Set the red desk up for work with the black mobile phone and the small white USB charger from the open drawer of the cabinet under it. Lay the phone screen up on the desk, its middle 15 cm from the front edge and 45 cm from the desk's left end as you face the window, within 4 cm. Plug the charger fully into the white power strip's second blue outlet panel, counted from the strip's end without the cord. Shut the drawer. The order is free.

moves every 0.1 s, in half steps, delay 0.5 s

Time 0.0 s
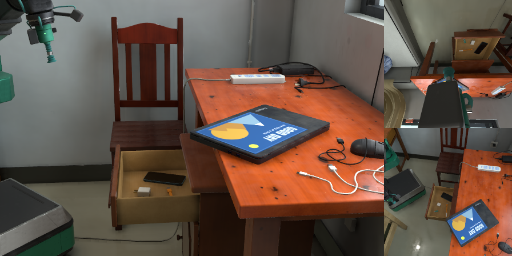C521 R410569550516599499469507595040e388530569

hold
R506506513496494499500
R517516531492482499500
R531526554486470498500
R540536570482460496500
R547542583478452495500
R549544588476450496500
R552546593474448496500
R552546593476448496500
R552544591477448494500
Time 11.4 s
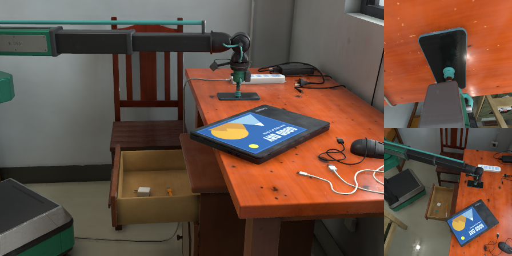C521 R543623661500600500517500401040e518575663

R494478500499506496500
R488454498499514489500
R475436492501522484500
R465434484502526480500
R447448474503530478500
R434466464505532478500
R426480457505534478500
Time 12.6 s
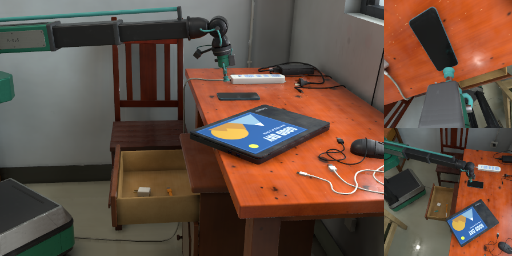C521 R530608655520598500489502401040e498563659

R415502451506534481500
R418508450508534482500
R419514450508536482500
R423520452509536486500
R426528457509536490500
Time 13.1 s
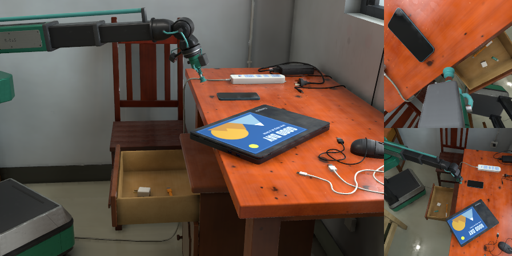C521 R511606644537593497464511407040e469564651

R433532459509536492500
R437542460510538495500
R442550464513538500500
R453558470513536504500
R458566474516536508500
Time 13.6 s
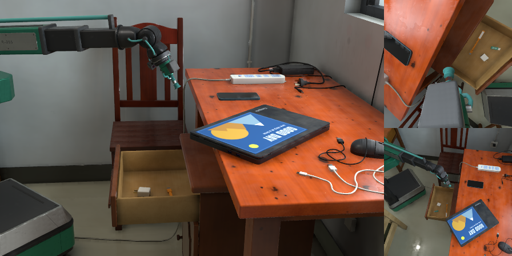C521 R488609631550586488438526426040e441569644

R467572479517534512500
R474576483517532514500
R481582487518532516500
R485582489517530518500
R487582489517530520500
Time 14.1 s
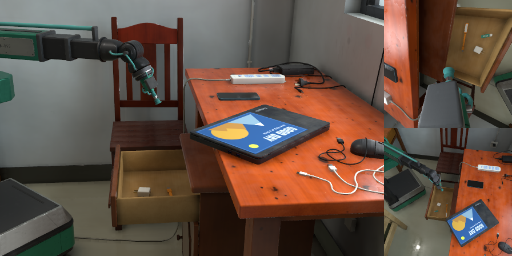C521 R473622622546587481418533453040e427579639

R487584489517530520500
R486588491518530521500
R486590491516528522500
R490596492515528524500
R493598496513526525500
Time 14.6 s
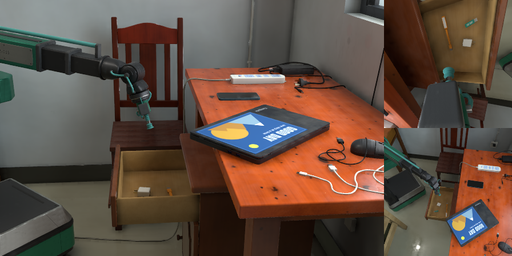C521 R467640619531594484406528481040e429593634

R496594499510522527500
R498588499508518528500
R500572500505514523500
R500554500503510518500
R498528499
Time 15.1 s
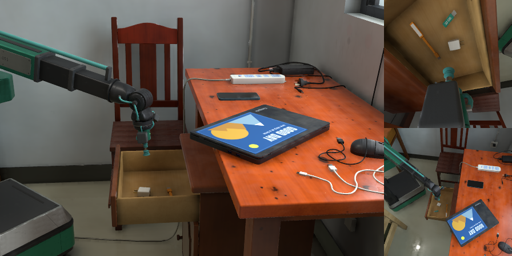C521 R463666616507600495401507513040e436611628

R500510500501502504500
R500498500
hold
hold
hold
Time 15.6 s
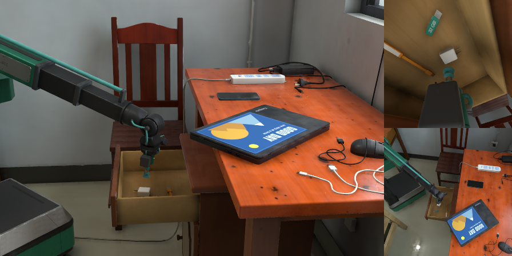C521 R463685616487599501404487526040e447629624

R500514500
R500530500
R497542501
R497542501
R496540501501498498500
R496532501
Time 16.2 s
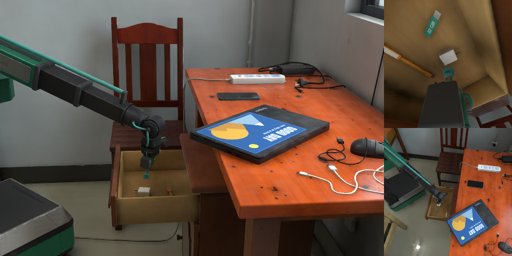C521 R463686616486599501404486526040e448631624

R496522501
R498514499
R500508500
hold
R502502501500502500460
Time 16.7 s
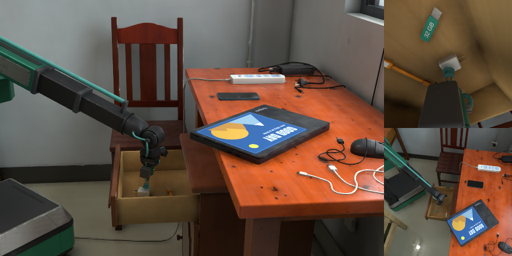C521 R462696616486599501404487525040e447639624

hold
hold
R500502500
hold
hold
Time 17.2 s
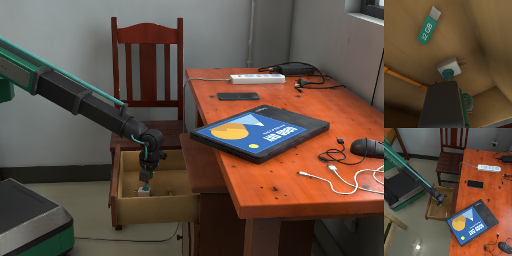C521 R462698616487599501404487525040e446642624

hold
hold
R500478500
R500452500
R500424500
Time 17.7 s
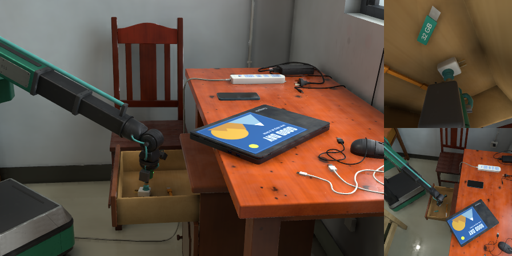C521 R462698616487599501404487526000e446642624

R502406501
R505392504501498496500
R508388509501498492500
R513390513500498487500
R516392516501498485500
R520392517501498484500
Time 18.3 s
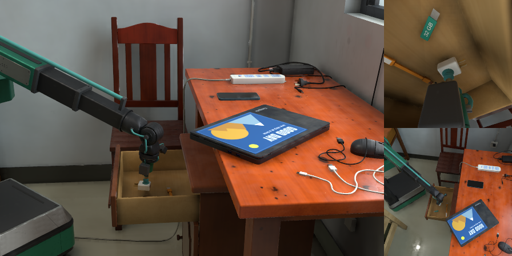C521 R462690616487599501404487526000e446634624

R521392519502498482500
R521394519502498482500
R522392522501498479500
R524394523501498479500
R527396526501498477500
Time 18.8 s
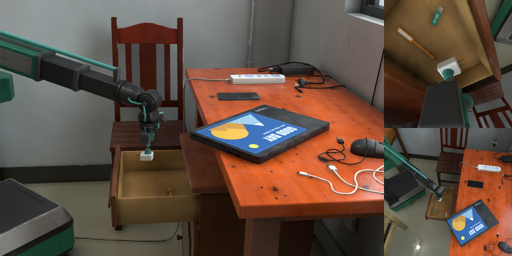C521 R465661618495600501403495524000e444609626

R532402531501498477500
R539404540502496475500
R549412550500496473500
R556422554500498473500
R560432562502498473500
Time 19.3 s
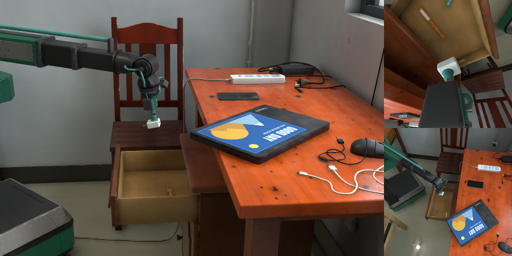C521 R470636623512599502403511523000e440585631

R564440567502496473500
R567450572500496473500
R570460576500498475500
R573468579502498475500
R575474579502496475500
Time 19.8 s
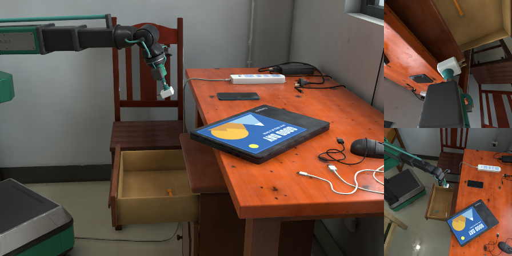C521 R482609634535593502408534520000e441566640

R575480579502496475500
R574486581502498475500
R574490581501498477500
R576494584501496477500
R576496582501496477500
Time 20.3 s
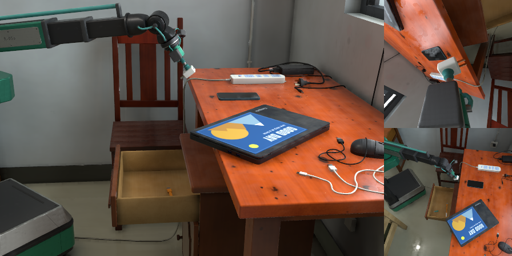C521 R500597653556583504418554519000e449560655

R576498582501498477500
R576498582501498477500
R575500579501498477500
R578500578501498477500
R579500579501496477500
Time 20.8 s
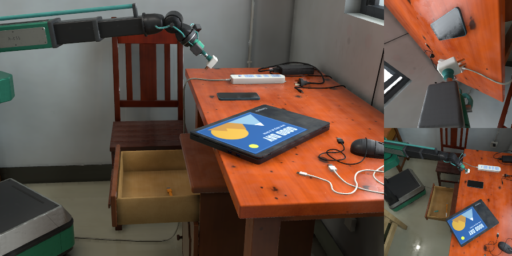C521 R520593674572569506431571517000e460563672

R581504575501496479500
R581508573501498477500
R585514568501498477500
R585520562501496477500
R581530541501498479500
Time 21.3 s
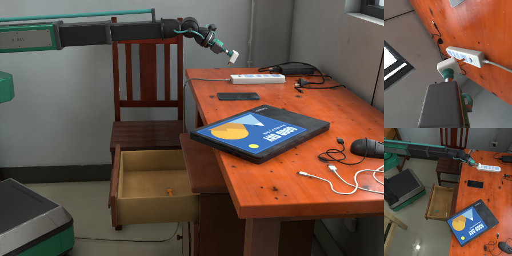C521 R539593693584554508445582516000e475569690

R572536526500498481500
R553534511500498487500
R537524504501498492500
R516510501
hold
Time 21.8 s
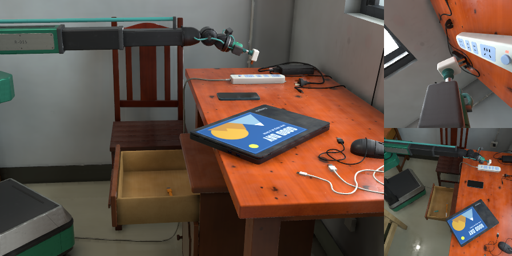C521 R563596712593534511464592515000e493579704

hold
hold
hold
R497512501501500498500
R497524503
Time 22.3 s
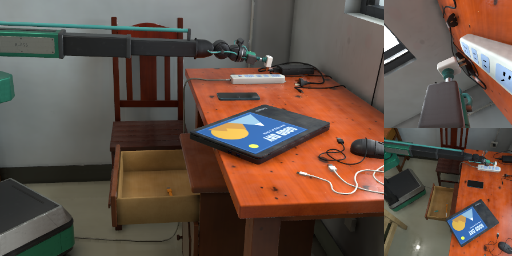C521 R575603716596524512475596515000e504590707

R497526501501500498500
R497518501
R498512499
R500508500
R501504498
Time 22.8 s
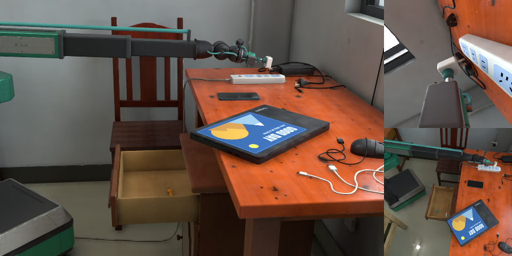C521 R575603716597523512475596515000e504591707

R501502496
R501502496
R501502496
R502500501
R503502505498500499500
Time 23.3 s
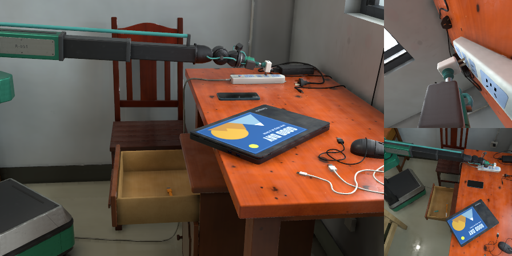C521 R575608716597522512476596515000e504595707

hold
R502502501
hold
hold
hold
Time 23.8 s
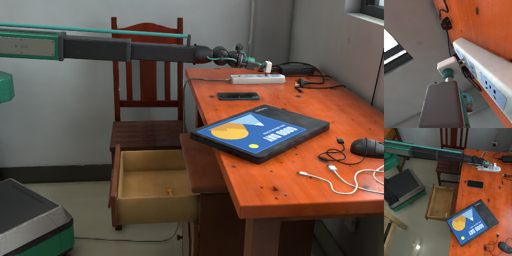C521 R575608716597522512476596515000e504596707

R500504500
R500508500
R500512500
R500514500
R502518501
R504522501
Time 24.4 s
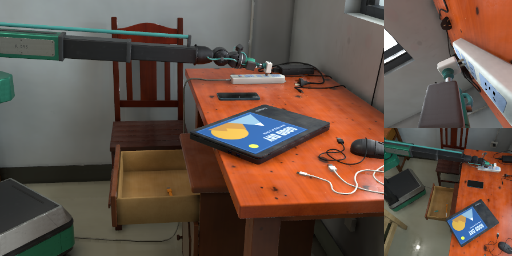C521 R576609716597522512477596515000e504596707

R504524501
R506526500
hold
hold
hold
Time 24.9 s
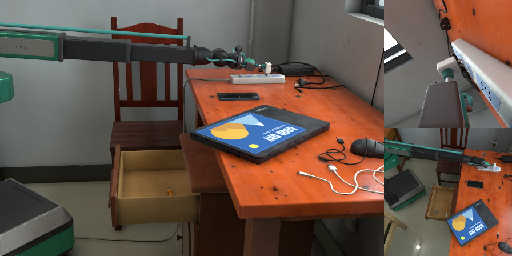C521 R575610716597521512477596515000e504598707

hold
hold
hold
R502510501
R498504499
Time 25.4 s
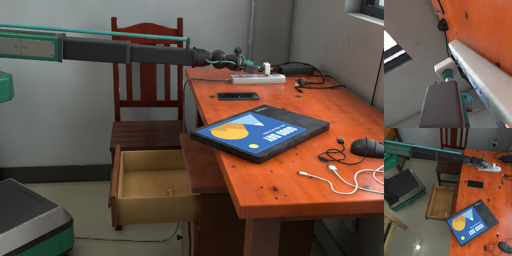C521 R574611716597521512477596515000e503599707

R496500499
R494498498501500503530
R496498499
R498498499
hold
